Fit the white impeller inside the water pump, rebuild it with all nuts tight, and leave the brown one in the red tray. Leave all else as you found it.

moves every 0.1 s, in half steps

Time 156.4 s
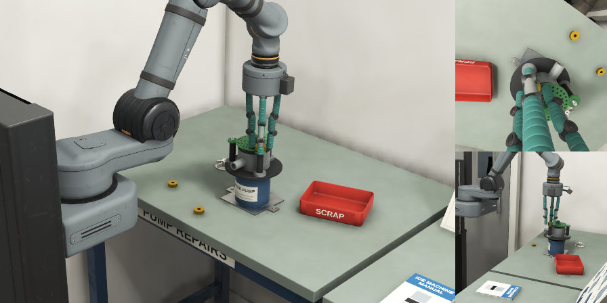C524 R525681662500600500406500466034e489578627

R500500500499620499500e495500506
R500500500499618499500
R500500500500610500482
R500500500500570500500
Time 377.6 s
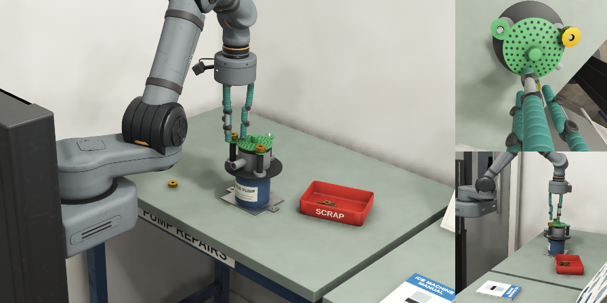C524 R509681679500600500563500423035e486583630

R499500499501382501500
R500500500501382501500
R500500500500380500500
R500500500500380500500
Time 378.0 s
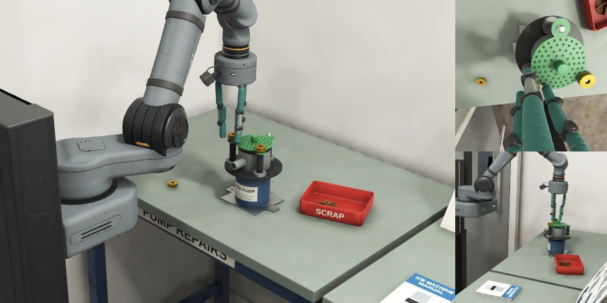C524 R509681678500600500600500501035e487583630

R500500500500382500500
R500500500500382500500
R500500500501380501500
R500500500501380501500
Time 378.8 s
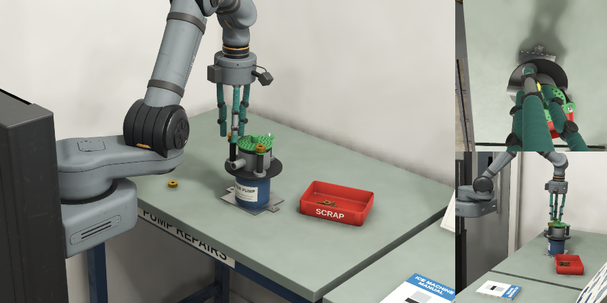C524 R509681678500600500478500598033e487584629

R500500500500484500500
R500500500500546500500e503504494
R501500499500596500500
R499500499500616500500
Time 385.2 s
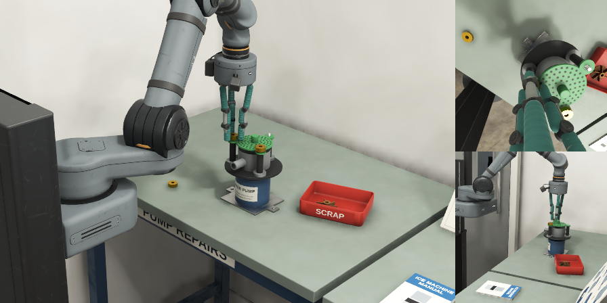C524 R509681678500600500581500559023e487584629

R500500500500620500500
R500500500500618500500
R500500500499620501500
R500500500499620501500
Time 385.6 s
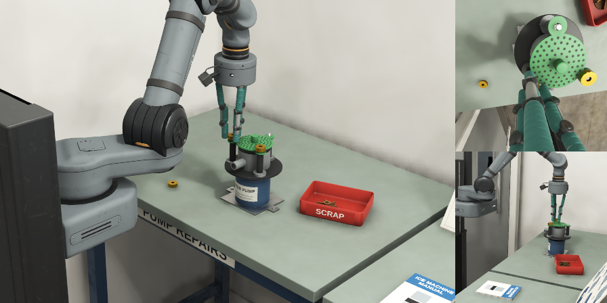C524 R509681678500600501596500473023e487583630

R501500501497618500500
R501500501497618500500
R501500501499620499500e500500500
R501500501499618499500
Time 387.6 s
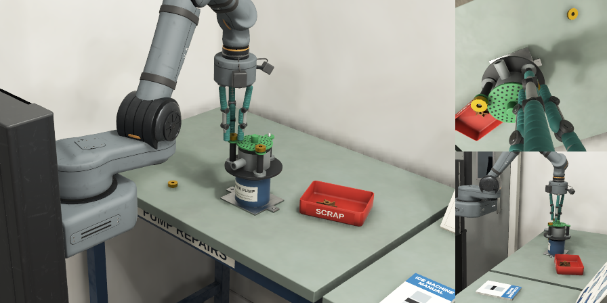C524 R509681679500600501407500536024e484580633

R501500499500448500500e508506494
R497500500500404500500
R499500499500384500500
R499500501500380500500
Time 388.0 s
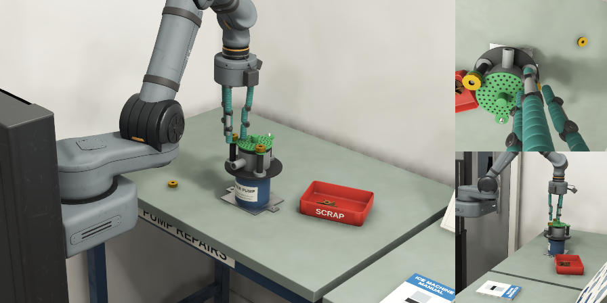C524 R509681678500600500403500477035e485581632

R499500501501382501500
R500500500501382501500
R501500499501380501500
R501500499500380500500
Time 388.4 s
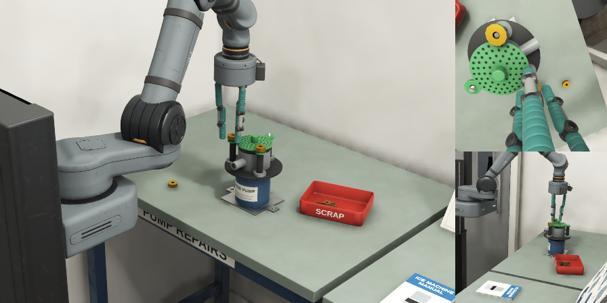C524 R509681678500600500457500410035e486582631

R499500501500382500500
R499500501501382501500
R500500500501380501500
R501500499501382501500
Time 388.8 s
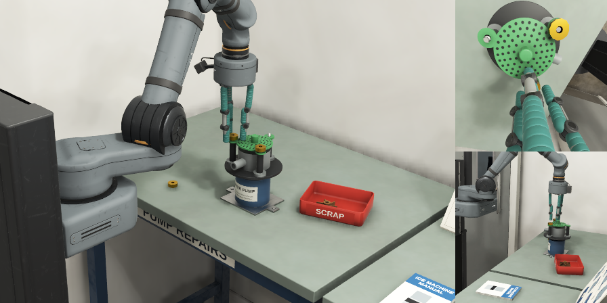C524 R509681678500600500545500411035e486582631

R500500500501382501500
R500500500500382500500
R500500500500380500500
R500500500501380501500
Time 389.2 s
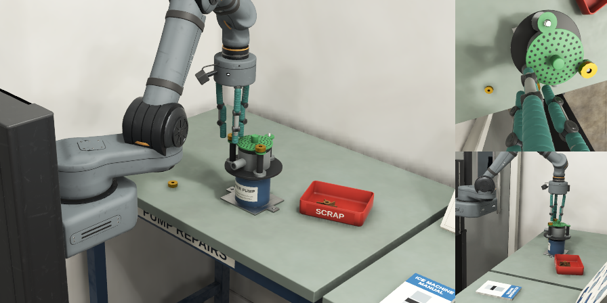C524 R509681678500600500598500479035e487583630

R500500500501382501500
R500500500500382500500
R500500500501380499500
R500500500501382501500e505508494
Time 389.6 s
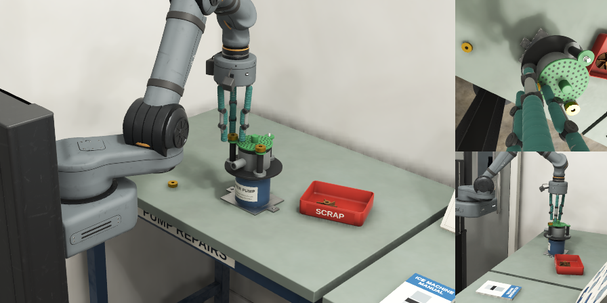C524 R509681678500600500577500563035e487583630

R500500500500380500500
R500500500500390500500
R499500501500432500500
R500500500500476500500
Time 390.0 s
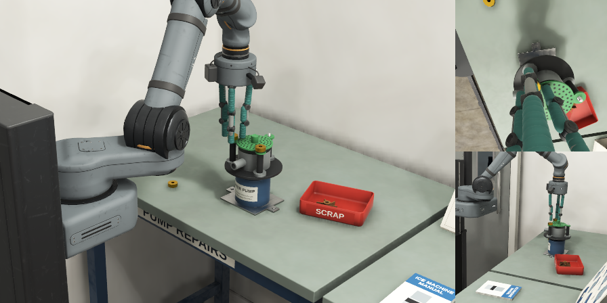C524 R509681679500600500514500599035e488585629

hold
hold
R500500500500500500482
hold
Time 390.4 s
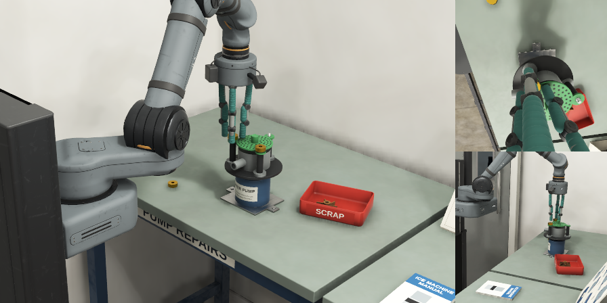C524 R509681678500600500512500599034e488585629

hold
hold
hold
hold
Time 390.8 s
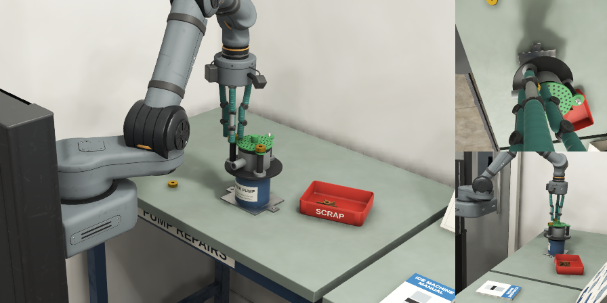C524 R509681679500600500512500599024e488585629

hold
R501500499500500500490
R501500499500508500500
R501500499500550500500
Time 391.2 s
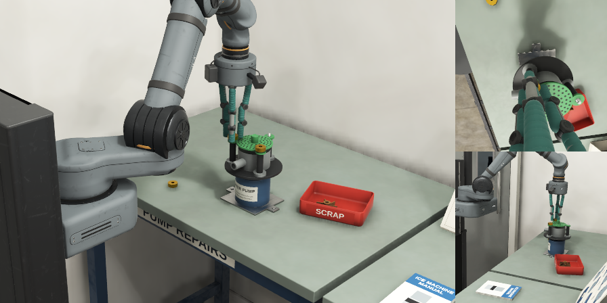C524 R509681679500600500514500599024e488585629

R501500499500596500500
R501500499500616500500
R501500499499618501500
R501500499499620501500
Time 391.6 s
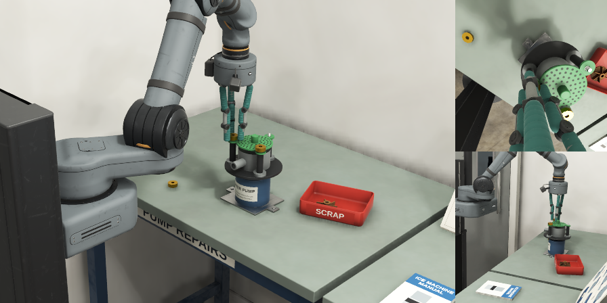C524 R509681679500600500581500559023e487584629

R501500499497620500500
R500500500497620500500
R499500499497618500500e501502499
R499500499499620499500
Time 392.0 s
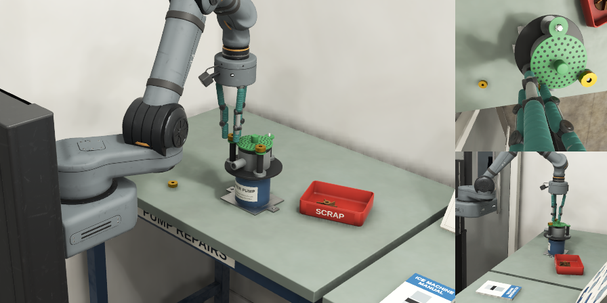C524 R509681679500600500597500474023e487583630

R499500499500620500500
R500500500499618501500
R500500500499618501500
R500500500499618501500
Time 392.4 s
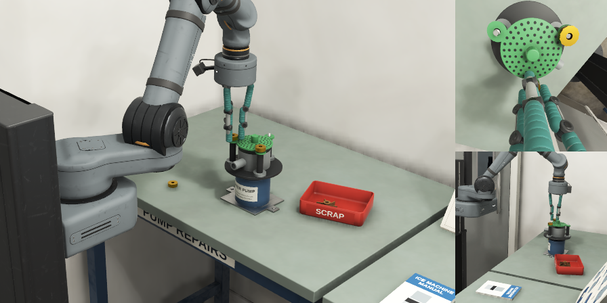C524 R509682678500600500540500408023e487583630

R500500500497620500500
R500500500497618500500
R500500500500620500500
R500500500500620500500
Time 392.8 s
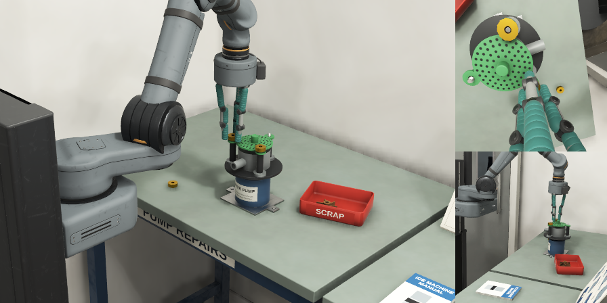C524 R509682678500600500453500412023e486582631

R500500500497620500500
R501500501497620500500
R501500501497616500500
R501500501499594499500
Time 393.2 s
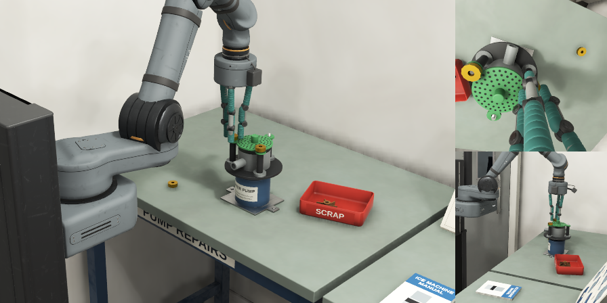C524 R509682678500600500402500480023e485581632

R501500501499574499500e500502500
R501500501500564500500
R501500501500560500500
R501500501500540500500
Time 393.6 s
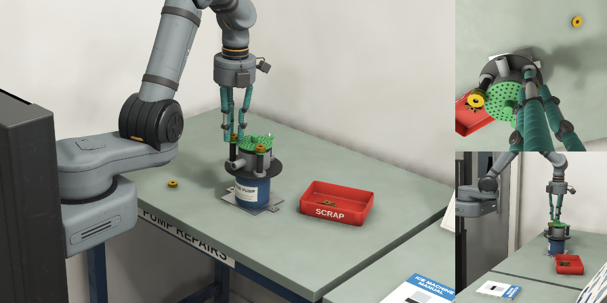C524 R509682678500600500404500527024e485581633

hold
hold
R501500499500504500512
hold
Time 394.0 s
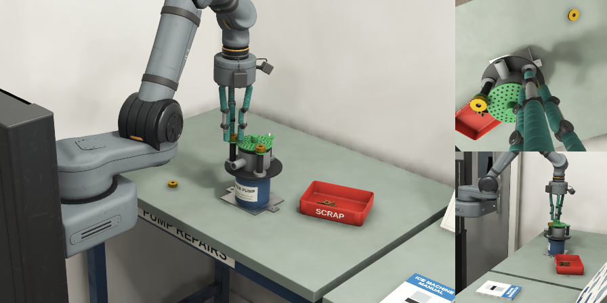C524 R509682679500600500406500534025e485581633

hold
hold
R499496501
R499468501
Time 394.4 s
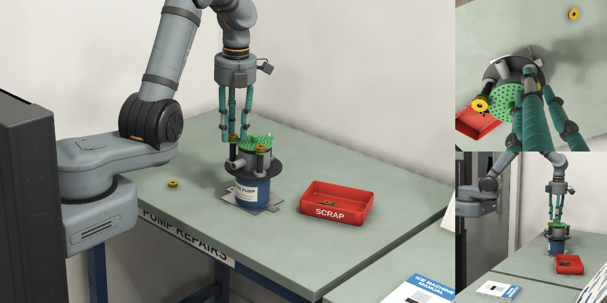C524 R509681678500600500406500535036e485581632

R496444502500492500500
R480456506500456500500
R461486513500416500503
R436514525500398500500
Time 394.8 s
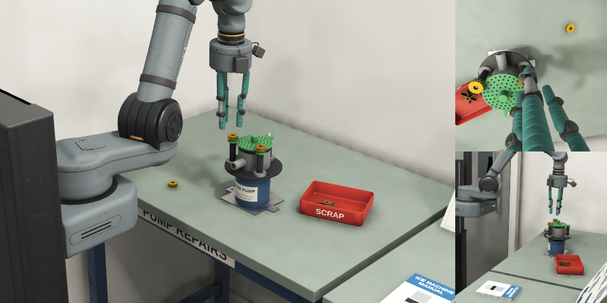C524 R505673680500600500400500503037e481579630

R416534532500396500500
R408550535500394500500
R411562532500396500500
R418574530501396501500
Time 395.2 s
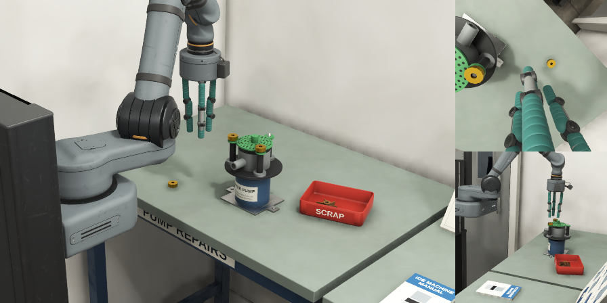C524 R486683687501600500428500431039e474581638

R426582527500396503500
R440592521501396501500
R454598517501398501500
R472590510501396501500
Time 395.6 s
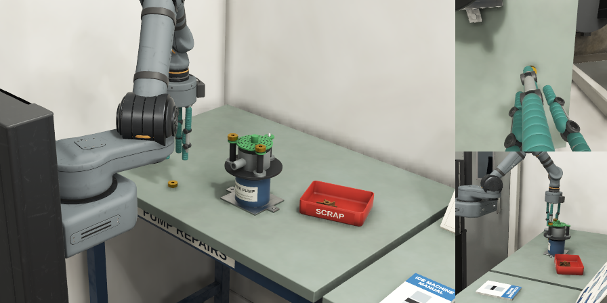C524 R472703692500600499498499400039e469589650

R487574505501402501500e500546530
R499542501501440501500
hold
R500500500501498501500
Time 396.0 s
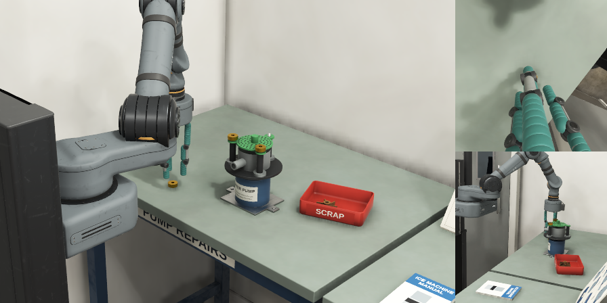C524 R471713693500600499544499410039e468595655

hold
hold
R500520500500500500497
R500540500
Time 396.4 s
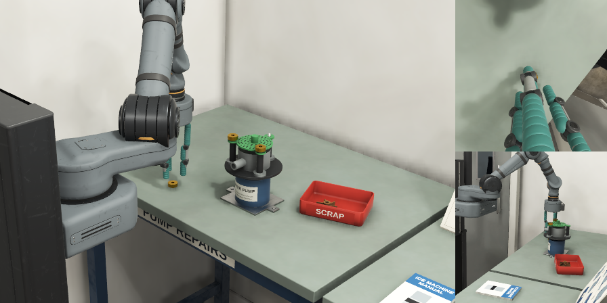C524 R471715693500600500544500410039e469596655

R500544500
R500534500
R500516500
R500504500
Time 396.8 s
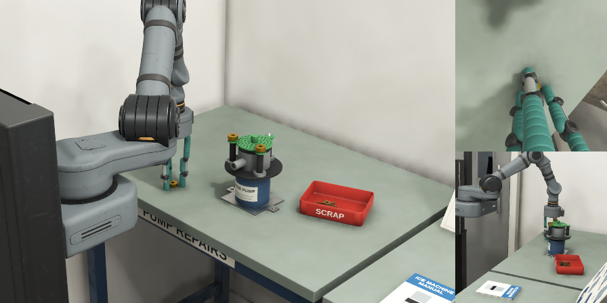C524 R471722693500600499544500410036e469601659

hold
hold
R500500500500500500480
hold
hold
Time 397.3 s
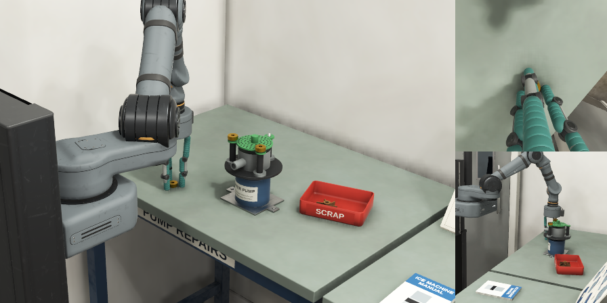C524 R471722693500600500544500410030e469601659

hold
hold
hold
hold
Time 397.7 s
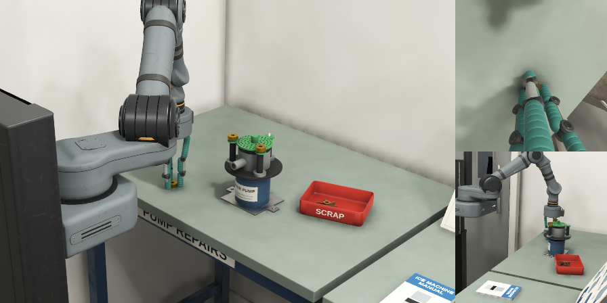C524 R471722693500600500544500410024e469601659

hold
R500494500
R500486500
R504460498501476501490
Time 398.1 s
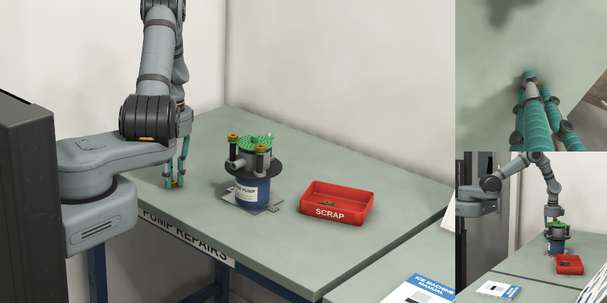C524 R471721693500600500544500410023e469600658

R510426498501432501500
R522400496500400500500
R542388495500390500500
R561396493499392501500
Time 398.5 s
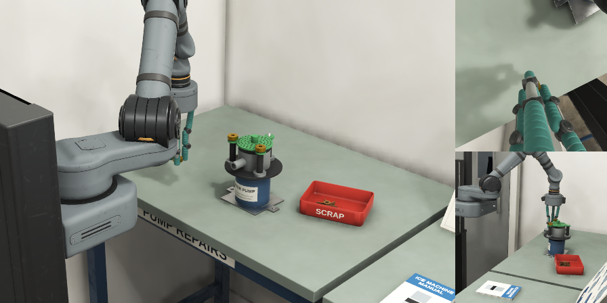C524 R476701692500600501590501456023e471589647

R576406491497394500500
R587418491499394499500
R597430489500394500500
R604440487500394500500
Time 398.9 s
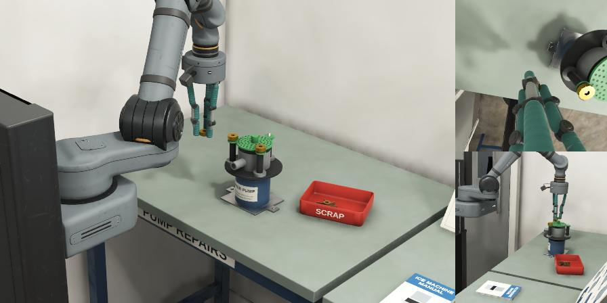C524 R494682690500600501594500534023e479584638

R611450488500396500500
R614460488500396500500
R614472488501396499500
R611484485501394499500
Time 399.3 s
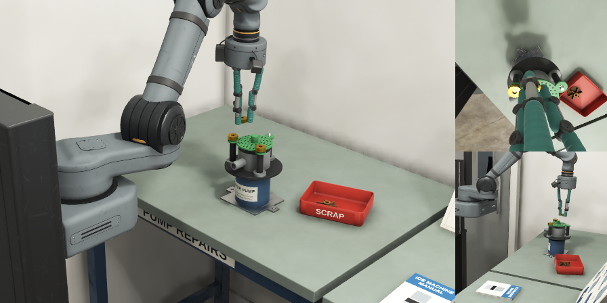C524 R518673687499600500543500590023e491587637

R590502488501390499500
R561518493501400499500
R528522499501440499500
R506520500
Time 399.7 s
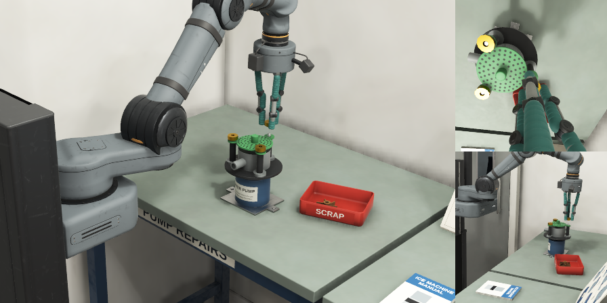C524 R532675685499600500478500597023e499593638

R499514499
R500508500
hold
hold
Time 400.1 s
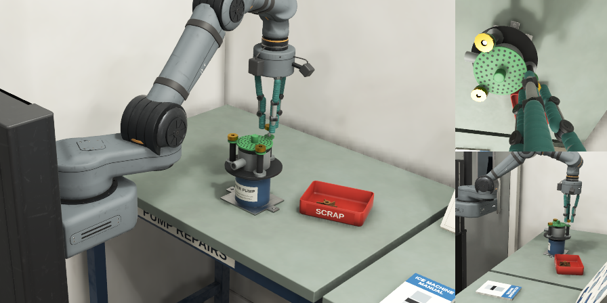C524 R532678685500600500477500597023e499593638

hold
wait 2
R497500500
hold
hold
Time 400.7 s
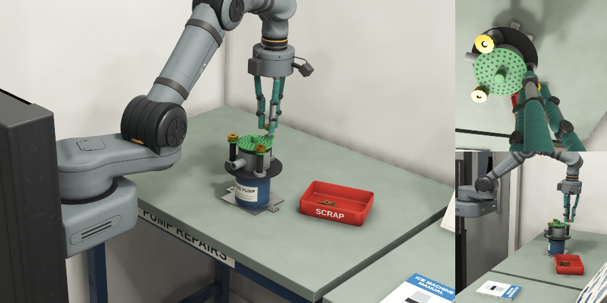C524 R531678685500600500477500597023e499593638

hold
R501506499
R501512499
R500516500
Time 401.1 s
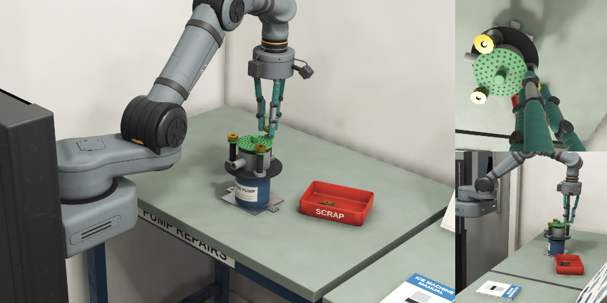C524 R532679685499600500477500597023e499593638

R500514500
R500508500
hold
hold
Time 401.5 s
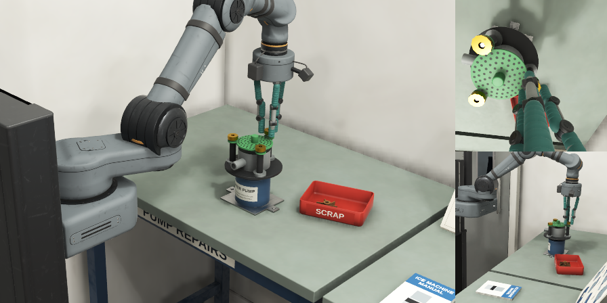C524 R532680685500600500477500597023e499594638

R500504500500550500500
R500504500499600499500
R500504500499616499500
R501504499500620500500e503500500
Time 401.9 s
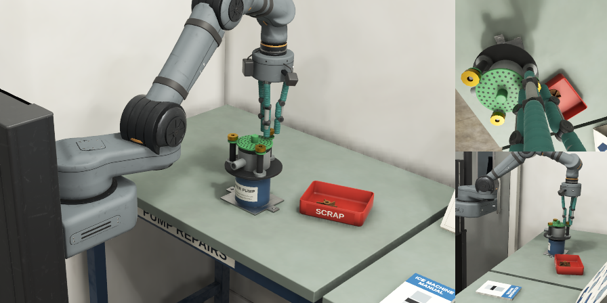C524 R532680685500600501544499590023e499593638

R501502499499620501500
R501502499499620501500
R501502499499620501500
R501502499499620501500
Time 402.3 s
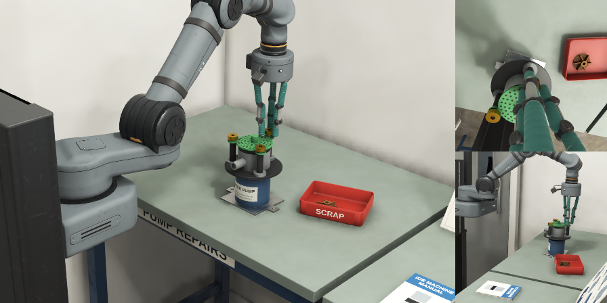C524 R532681685500600501598499521023e499592638

R501502499499618501500
R501502499499620501500
R500502497499620501500
R500502497499620501500
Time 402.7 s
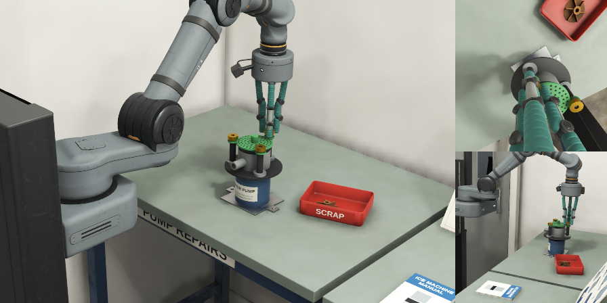C524 R532681685501600501577500437023e498591639

R500502497499620501500e503504503
R500502497499620501500
R500502497499620501500
R500502497497620503500
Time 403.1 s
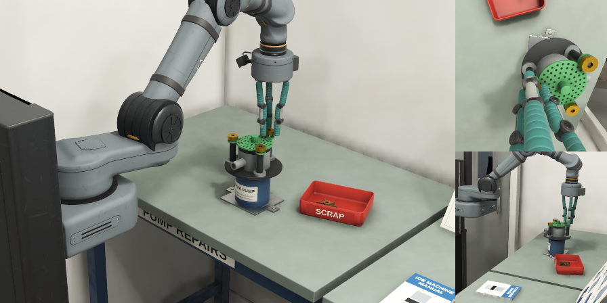C524 R532681685501600501498501400023e497591640

R500502497499620501500
R500502497499620501500
R500502497499620501500
R499502499499620501500
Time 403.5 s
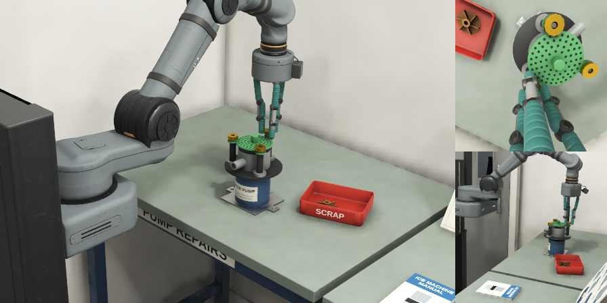C524 R532681685501600500421501439023e496590641

R499502499499620501500
R499502499499620501500
R499502499499618501500
R499502499499610501500
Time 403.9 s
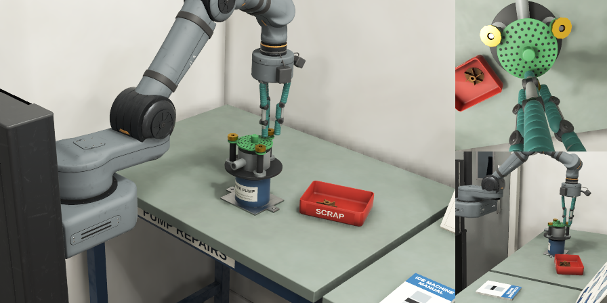C524 R532681685501600500403501524023e495590642

R500500500499570501500
hold
hold
hold
R500502500500500500511
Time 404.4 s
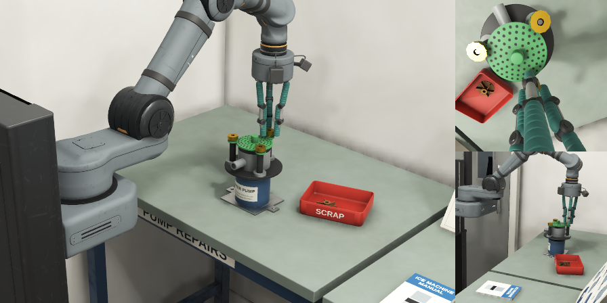C524 R532681685500600500410500543023e494590643

R500502500500492500500
R500500500499450501500
R500500500501406501500
R500500500501384501500
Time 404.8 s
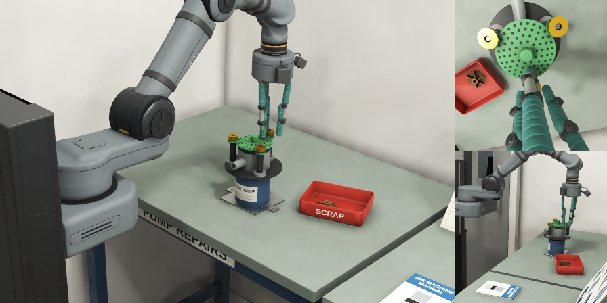C524 R532681685500600500400500508035e495590643

R501500499500380500500
R500500500500382500500
R499500501503380500500
R500500500503380500500
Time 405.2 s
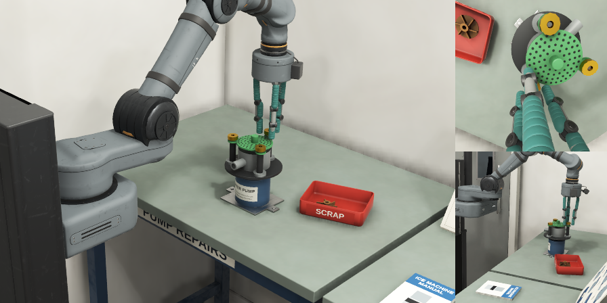C524 R532681685500600500432500427034e496590641

R500498500501382501500
R500498500500382500500
R500500500500380500500
R500500500501380501500
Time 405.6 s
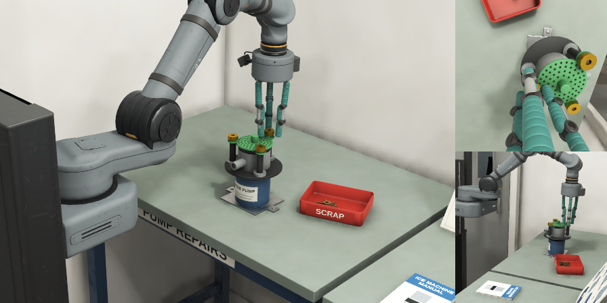C524 R532681685500600500515500401034e497591640

R500500500501382501500
R500500500500382500500
R500500500500380500500
R500500500501380501500e508508491
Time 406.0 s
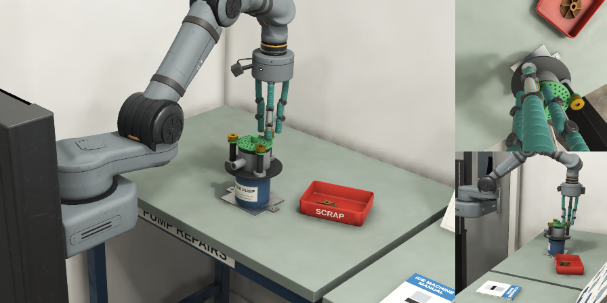C524 R532681685500600500587500450035e498592640

R501500499501382501500
R501500499500382500500
R499500501501380499500
R499502501501380501500
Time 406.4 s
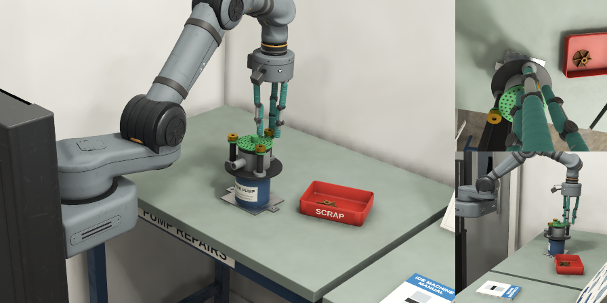C524 R532681685500600500593500537035e499593638

R500500500501382501500
R501500499500380500500
R500500500501382499500
R499500501500382500500
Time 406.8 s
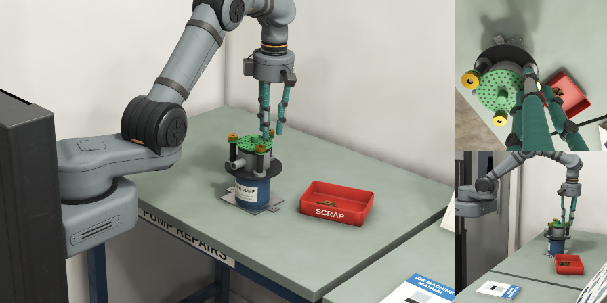C524 R532681685500600500529500596034e499593638

R500500500500390500482
R500500500500432500500
R500500500500484500500
R500500500500546500500
